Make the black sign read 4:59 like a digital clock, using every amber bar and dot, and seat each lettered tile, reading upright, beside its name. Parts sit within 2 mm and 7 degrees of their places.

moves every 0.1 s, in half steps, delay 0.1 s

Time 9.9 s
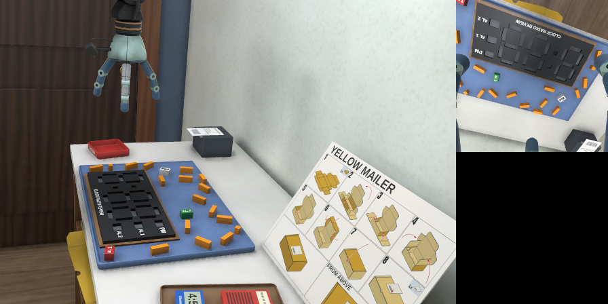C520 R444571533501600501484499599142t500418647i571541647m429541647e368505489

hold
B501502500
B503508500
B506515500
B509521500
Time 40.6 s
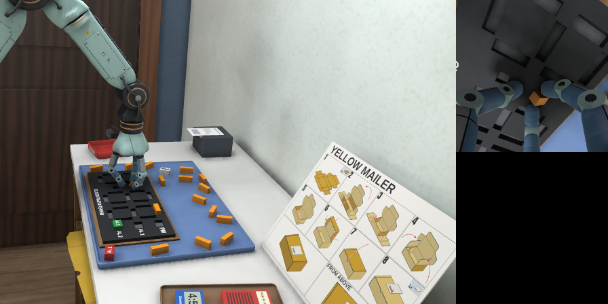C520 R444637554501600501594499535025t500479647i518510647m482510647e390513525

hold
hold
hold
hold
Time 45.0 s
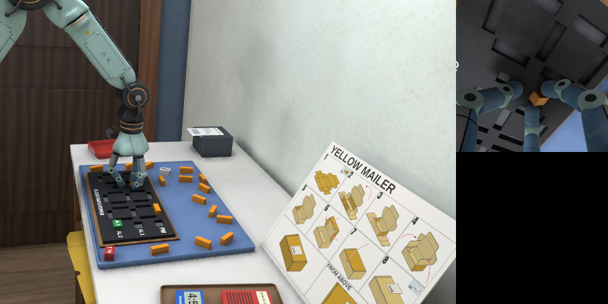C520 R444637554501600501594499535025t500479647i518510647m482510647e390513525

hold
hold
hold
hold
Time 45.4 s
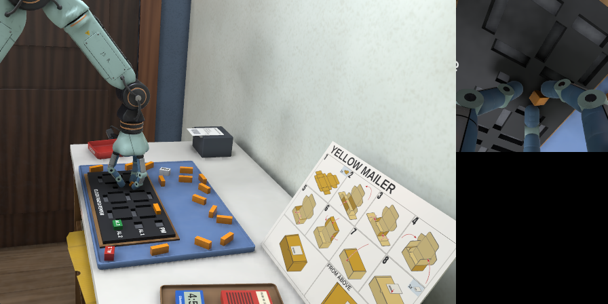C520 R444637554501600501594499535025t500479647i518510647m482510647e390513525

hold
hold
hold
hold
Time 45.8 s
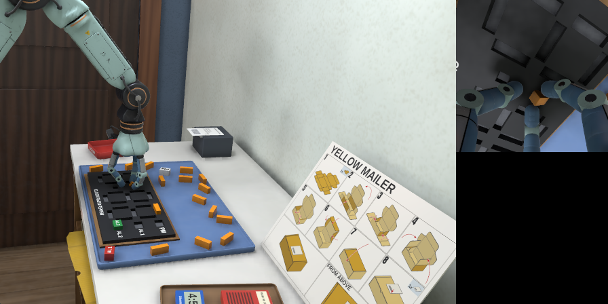C520 R444637554501600501594499535025t500479647i518510647m482510647e390513525

hold
hold
hold
hold
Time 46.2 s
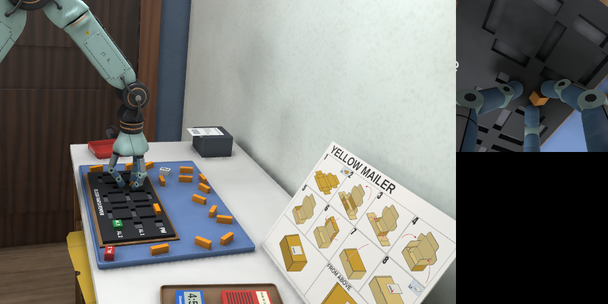C520 R444637554501600501594499535025t500479647i518510647m482510647e390513525

hold
hold
hold
hold
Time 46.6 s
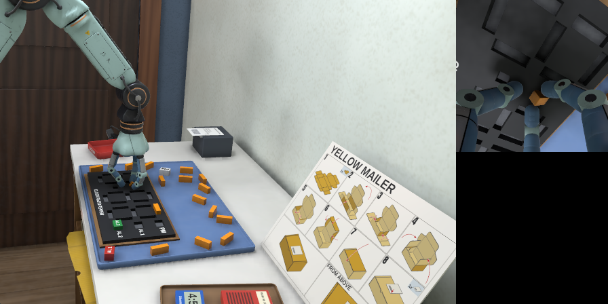C520 R444637554501600501594499535025t500479647i518510647m482510647e390513525

hold
hold
hold
hold
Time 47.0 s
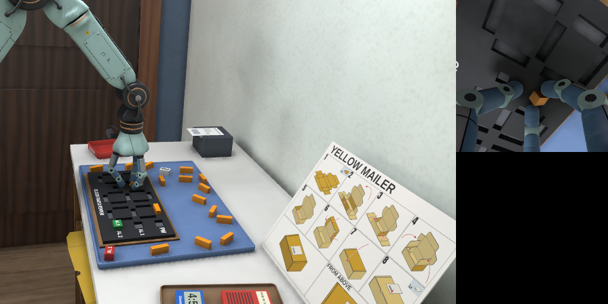C520 R444637554501600501594499535025t500479647i518510647m482510647e390513525

hold
hold
hold
hold
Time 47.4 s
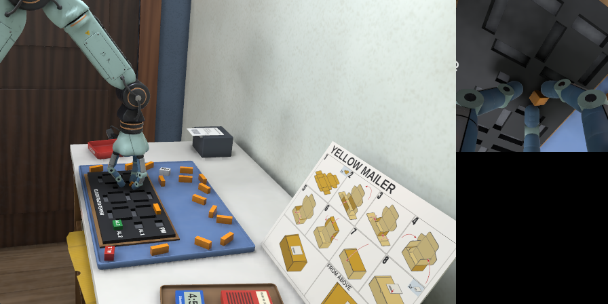C520 R444637554501600501594499535025t500479647i518510647m482510647e390513525

hold
hold
hold
hold
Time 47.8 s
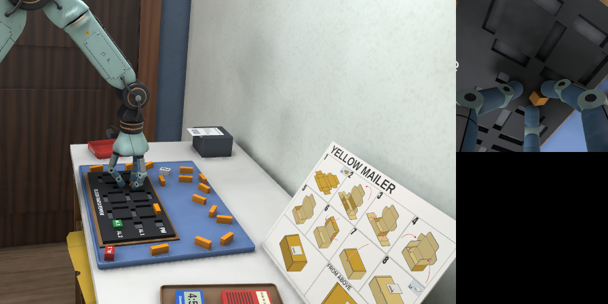C520 R444637554501600501594499535025t500479647i518510647m482510647e390513525

hold
hold
hold
hold
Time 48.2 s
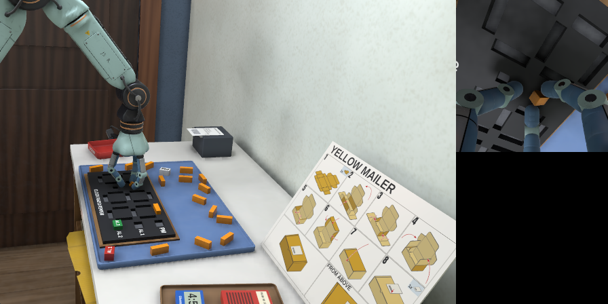C520 R444637554501600501594499535025t500479647i518510647m482510647e390513525

hold
hold
hold
hold
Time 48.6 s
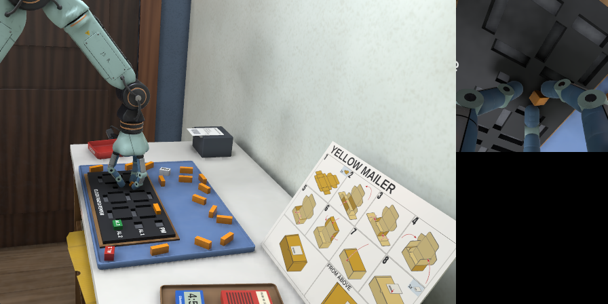C520 R444637554501600501594499535025t500479647i518510647m482510647e390513525

hold
hold
hold
hold
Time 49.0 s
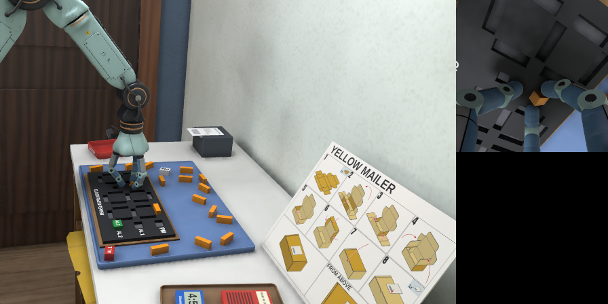C520 R444637554501600501594499535025t500479647i518510647m482510647e390513525

hold
hold
hold
hold
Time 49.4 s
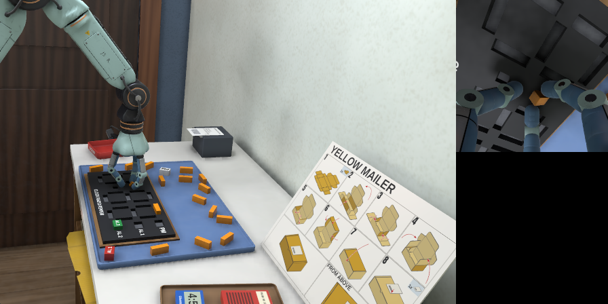C520 R444637554501600501594499535025t500479647i518510647m482510647e390513525

hold
hold
hold
hold
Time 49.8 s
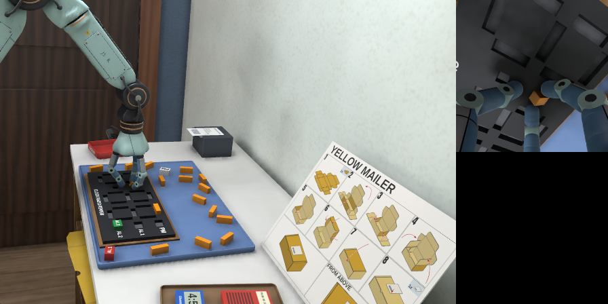C520 R444637554501600501594499535025t500479647i518510647m482510647e390513525

hold
hold
hold
hold
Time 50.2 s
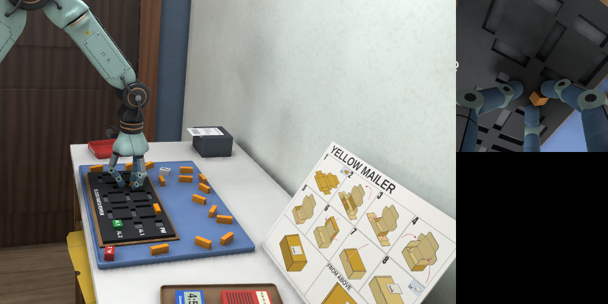C520 R444637554501600501594499535025t500479647i518510647m482510647e390513525

hold
hold
hold
hold
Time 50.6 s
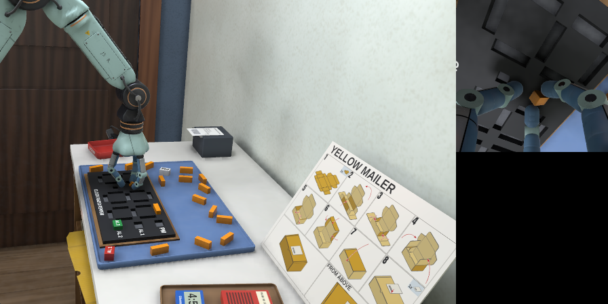C520 R444637554501600501594499535025t500479647i518510647m482510647e390513525

hold
hold
hold
hold
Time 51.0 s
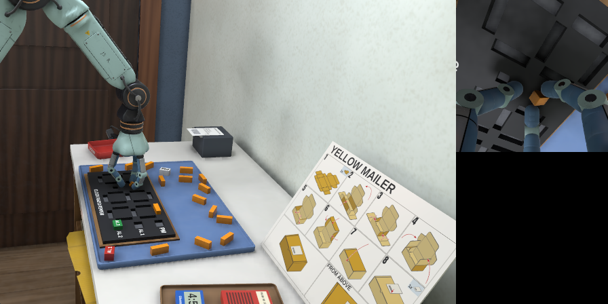C520 R444637554501600501594499535025t500479647i518510647m482510647e390513525

hold
hold
hold
hold
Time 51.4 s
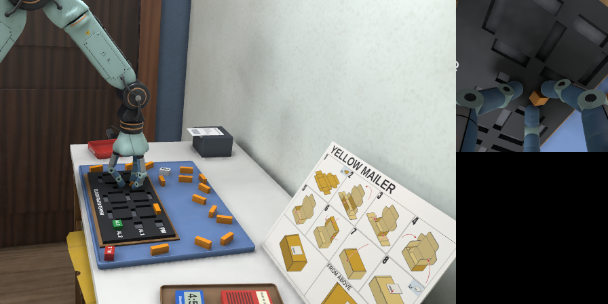C520 R444637554501600501594499535025t500479647i518510647m482510647e390513525

hold
hold
hold
hold
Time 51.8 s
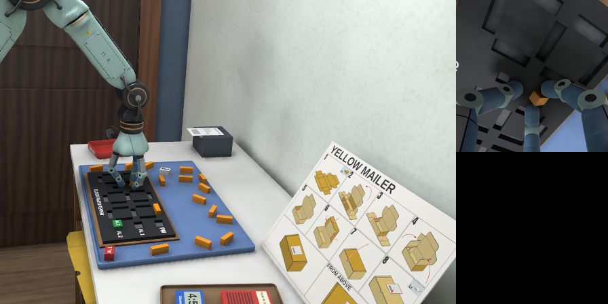C520 R444637554501600501594499535025t500479647i518510647m482510647e390513525

hold
hold
hold
hold
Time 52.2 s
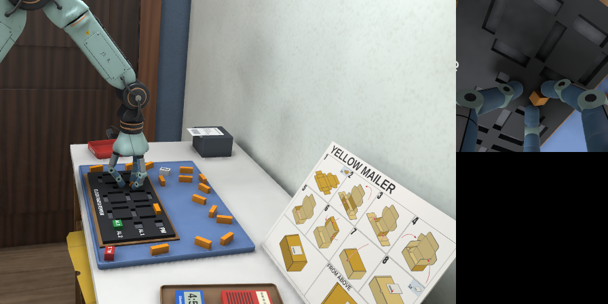C520 R444637554501600501594499535025t500479647i518510647m482510647e390513525

Rt500502500i498499500m502499500
Rt500503499i496498499m504498499
Rt500504499i494497498m505497498
R500498500t500504499i495497498m505497498
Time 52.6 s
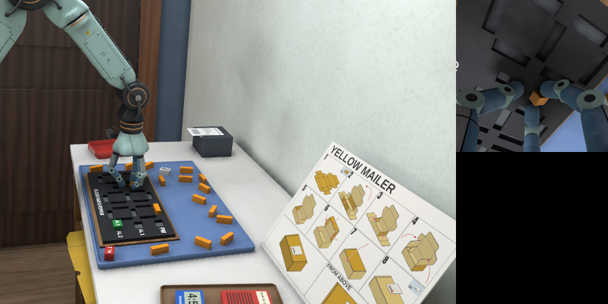C520 R444637554501600501594499535022t500481646i516509647m484509646e390513525

Rt500500501i500500501m499500501
Rt500499500i500500501m499501500
Rt500502499i496498498m503499499
Rt500504498i495497497m505497498
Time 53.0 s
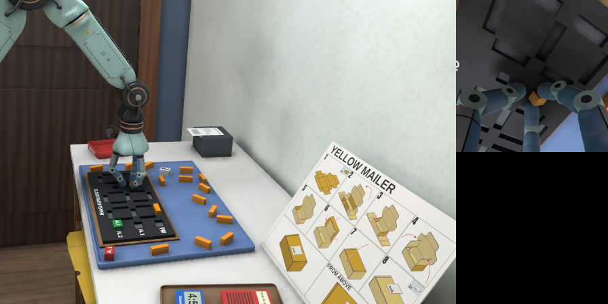C520 R444637554501600501594499535018t500483646i514508646m485508646e390513525

hold
Ri496499499
hold
hold
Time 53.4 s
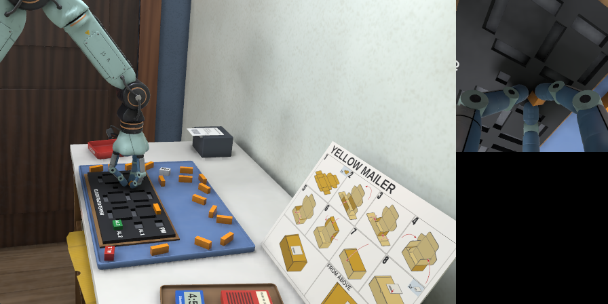C520 R444637554501600501594499535012t500487644i513506645m487506645e390513525

hold
hold
hold
hold
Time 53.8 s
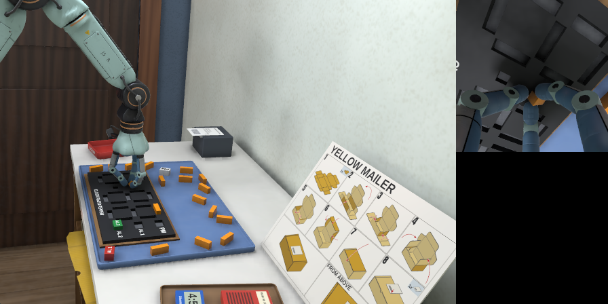C520 R444637554501600501594499535012t500487644i513506646m487506645e390513525

hold
hold
hold
hold
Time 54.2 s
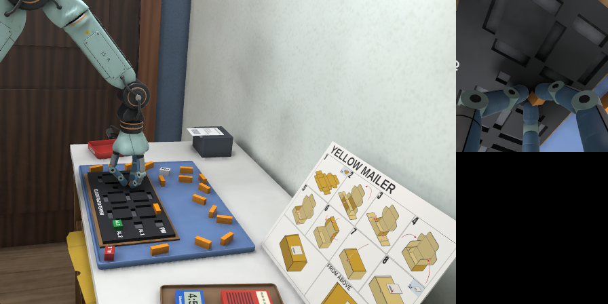C520 R444637554501600501594499535012t500487644i513506646m487506645e390513525

hold
hold
hold
hold
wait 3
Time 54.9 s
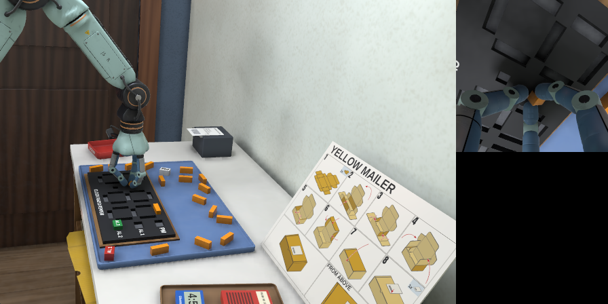C520 R444637554501600501594499535012t500487644i513506646m487506645e390513525

hold
hold
hold
hold
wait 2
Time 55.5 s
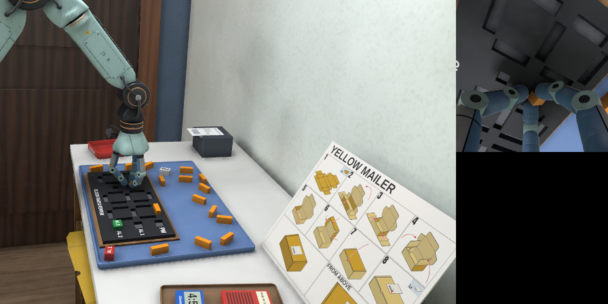C520 R444637554501600501594499535012t500487644i513506646m487506645e390513525

hold
hold
hold
hold
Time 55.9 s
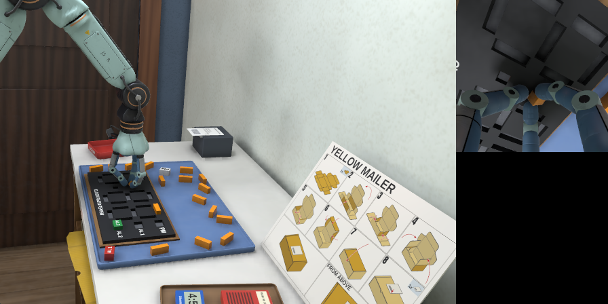C520 R444637554501600501594499535012t500487644i513506646m487506645e390513525

hold
hold
hold
hold
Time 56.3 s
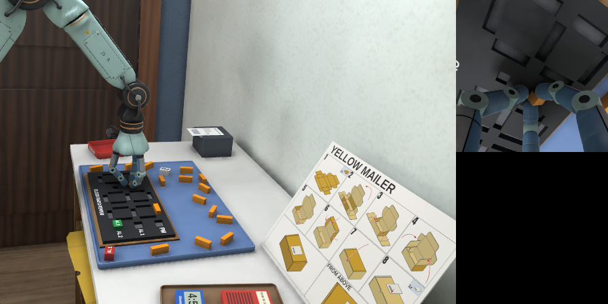C520 R444637554501600501594499535012t500487644i513506646m487506645e390513525

hold
hold
hold
hold
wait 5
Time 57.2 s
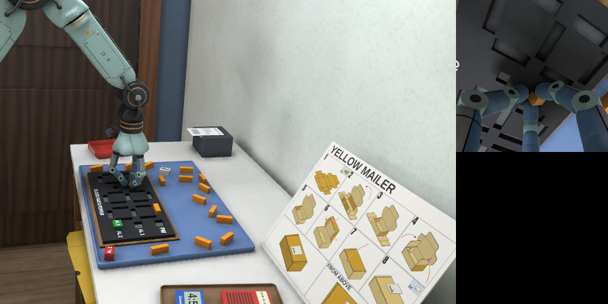C520 R444637554501600501594499535012t500487644i513506646m487506645e390513525

hold
hold
hold
hold
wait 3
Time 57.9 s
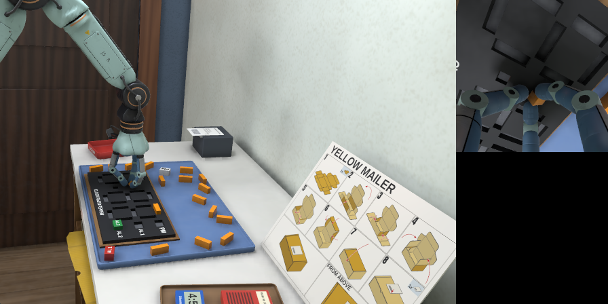C520 R444637554501600501594499535012t500487644i513506646m487506645e390513525

hold
hold
hold
hold
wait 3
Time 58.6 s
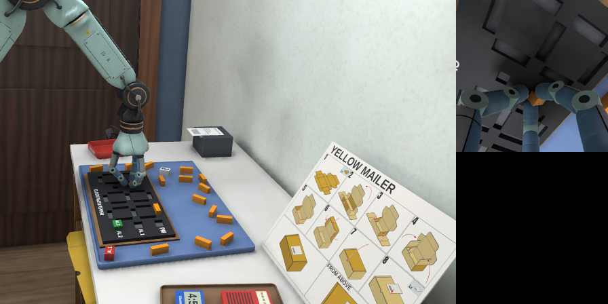C520 R444637554501600501594499535012t500487644i513506646m487506645e390513525

hold
hold
hold
hold
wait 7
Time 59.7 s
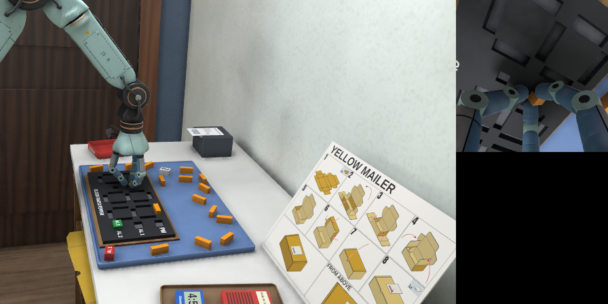C520 R444637554501600501594499535012t500487644i513506646m487506645e390513525

hold
hold
hold
hold
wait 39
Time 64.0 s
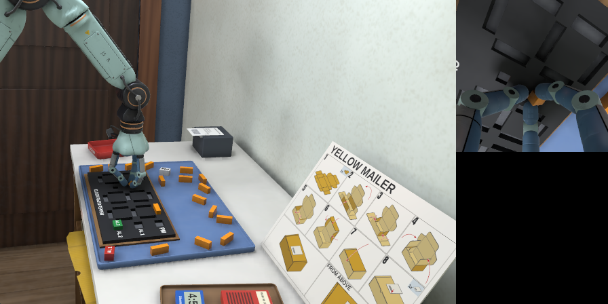C520 R444637554501600501594499535012t500487644i513506646m487506645e390513525

hold
hold
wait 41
R500496500
R500492500
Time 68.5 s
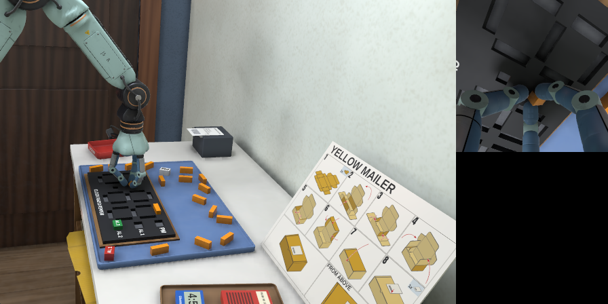C520 R444637554501600501594499535012t500487644i513506646m487506645e390513525

R500490500
R500488500498500501500
R503488501496500508500
R505492503494500519500
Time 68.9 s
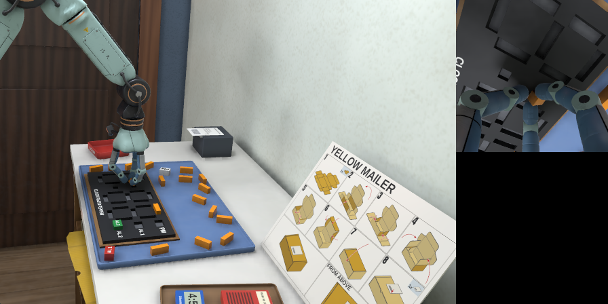C520 R444634554500600500594500535012t500487644i512506646m487506645e389512525

R507496502488500529500
R509500501487500536500
R509500503485500539500m504500499
R509500503484500541500
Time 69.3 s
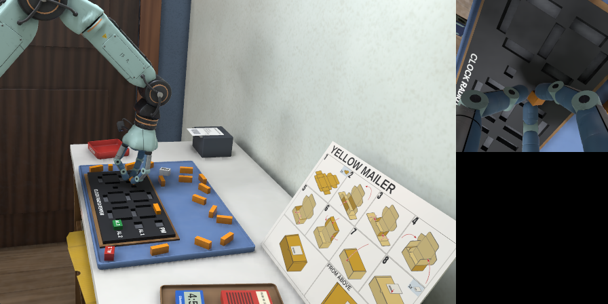C520 R445633554477597492591524534012t500487644i512506646m487506645e397518528

R509502503485500543500
R509504503485500543500
R509504503484500541500
R509504503483500539500
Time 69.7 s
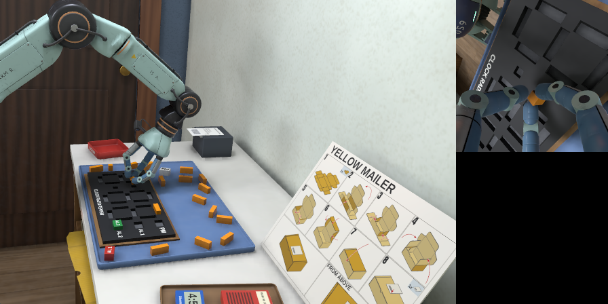C520 R446633555448583481578555529012t500487644i513506646m487506645e411532535

R507506502487498536500
R504508501488498529500
R503508501492500521500
R501508502496500514500
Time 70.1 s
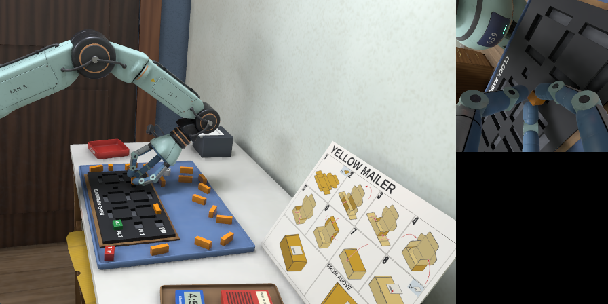C520 R447633555430566473562575524012t500487644i513506646m487506645e421550539

R500506500498500507500
R500502500
hold
hold
hold
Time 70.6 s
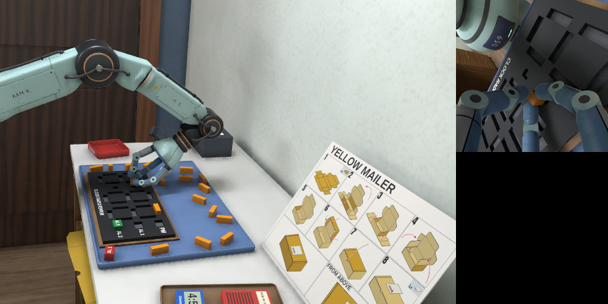C520 R447634555427563473558578523012t500487644i513506646m487506645e423555540

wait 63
R500502500497502499500
R501502502495502497500
R501504502497502497500
hold
R502506499
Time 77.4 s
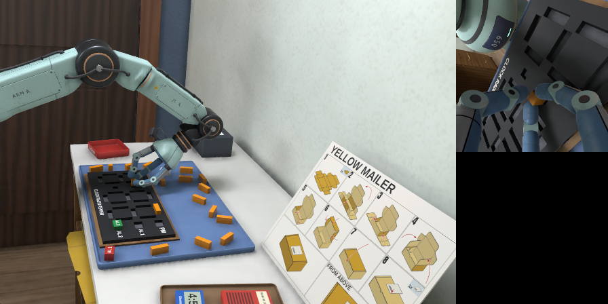C520 R447635555428563472560577520012t500487644i513506646m487506645e423555541

R500508500
R500508500
R500508500
hold
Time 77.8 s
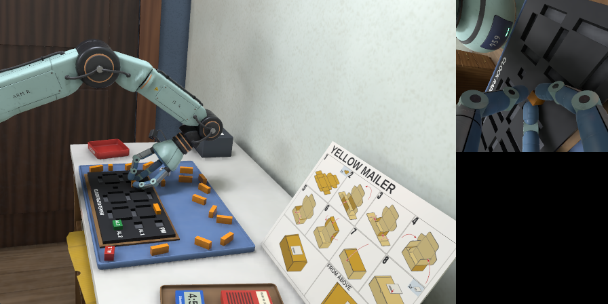C520 R447636555428563473560577520012t500487644i513506646m487506645e424556541

hold
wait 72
Rt500499501i497500499m503500499
R500498500t500497502i500502500m500502500
R500496500t500493502i504504501m496504501
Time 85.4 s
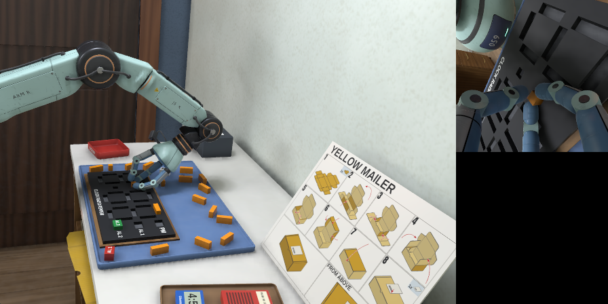C520 R447637555428563473560577520012t500487645i513506646m487506645e424556541

R500494500t500492501i507505501m494505501
R500490500i507505501m494504501
R500490500t500497500i504503500
R500494500
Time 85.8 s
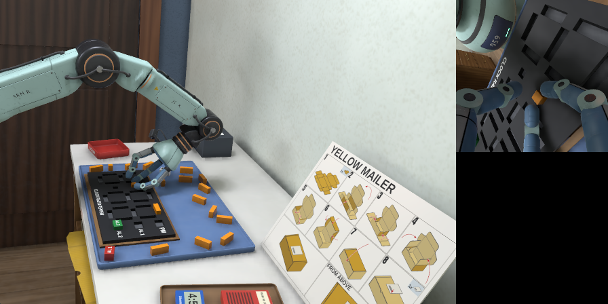C520 R447635555428563473560577520027t500478646i518510647m482511647e423555541

hold
hold
R500490500
R503480501501498497500
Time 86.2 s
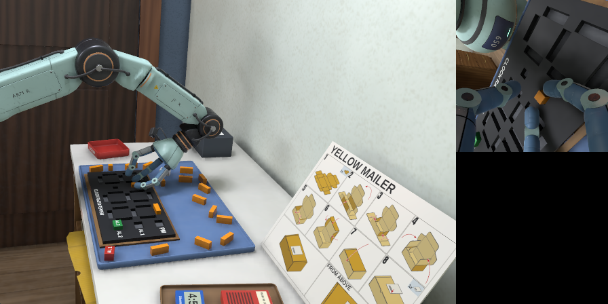C520 R447634555428563472560577520030t500477646i520512646m480512647e423554540

R523480505505494490500
R545488508508488479500
R565492512515482468500
R577492517519478462500
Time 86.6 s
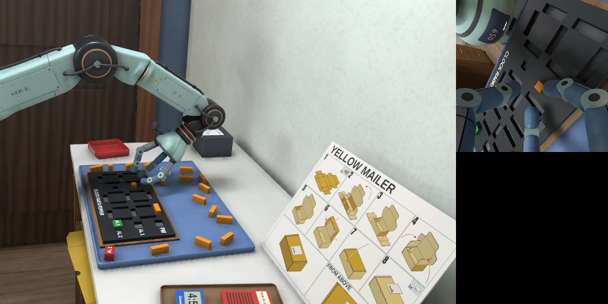C520 R453631556435570471565571526030t500477646i520512646m480512647e422552541

R583492517522478459500
R585494516524478458500
R587498516527476460500
R587502516527476460500
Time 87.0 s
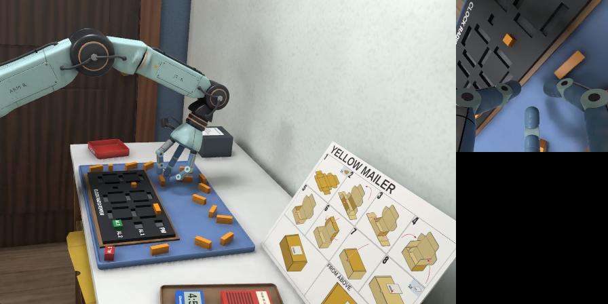C520 R474630561467592478577540550030t500477646i520512646m480512647e420547539

R587504514529478461500
R582506513531478465500
R564510510524482471500
R542516507517488480500
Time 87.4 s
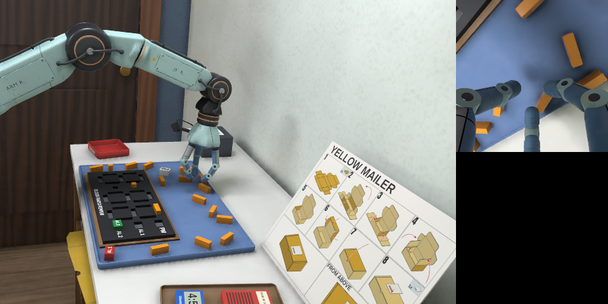C520 R491631564492599493574511566030t500477646i520512646m480512647e419545537

R520510504510494491500
R506504500
hold
hold
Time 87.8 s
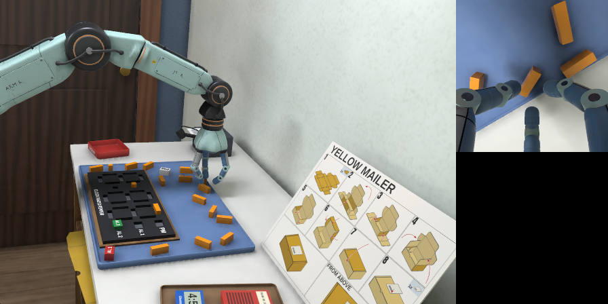C520 R497633565501600500571499570030t500477646i520512646m480512647e420544535

R499512503502498499500
R497524503
R496524501
R498518501t500505500i496498500m505497500
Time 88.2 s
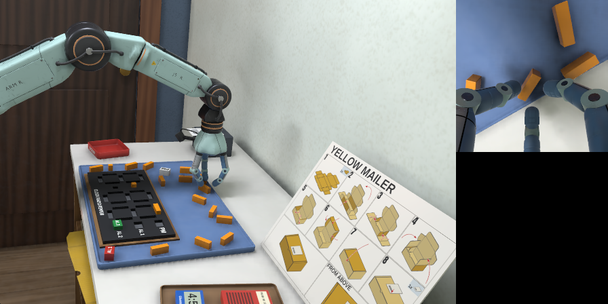C520 R497636565501600501570499571030t500477646i520512646m480512647e420545535

R500510500
R500506500t500505500i496497500m505497499
R500502500t500505500i496497500m505497499
Rt500505500i496497500m505497500
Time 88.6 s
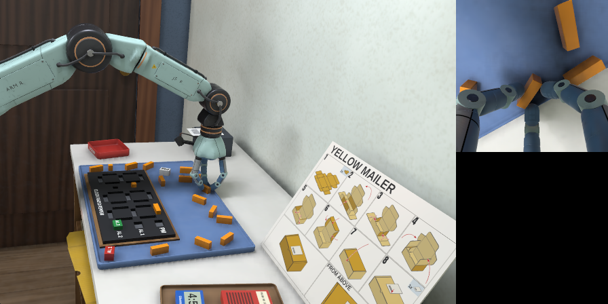C520 R497638566501600501570499571020t500483646i516510647m484509647e420546535

Rt500499500i496497500m500500501
Ri495497500m499500500
R500498500i495496499
R500480500t500503499i498498499m503498499
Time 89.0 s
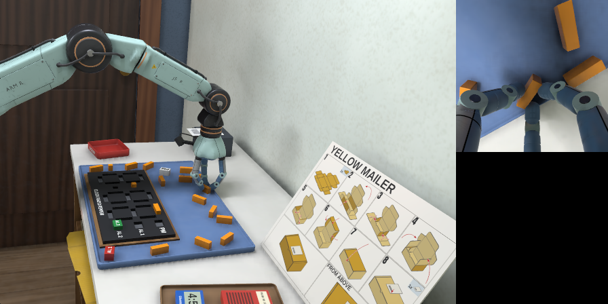C520 R497638566501600501570499571017t500482647i512508647m486509647e420545535

R495462497t500508498i496497497m508495497
R474458483500510500500t500507497
R445462468499520503500m504496498
R419474451497528503500t500505498i498495498m501496499
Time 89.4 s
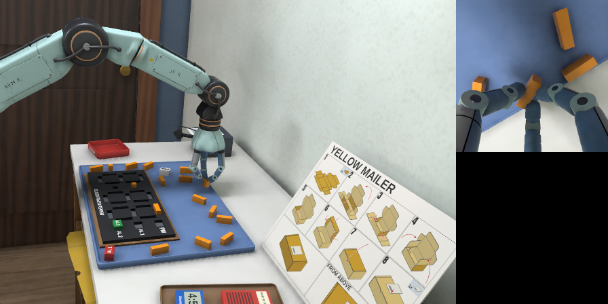C520 R494632564501600501573499569012t500483647i510508646m490507646e417540534

R403488441496534506500m500496499
R395498436496538508500i497496498m503497498
R398504439496538508500
R419512451497530505500
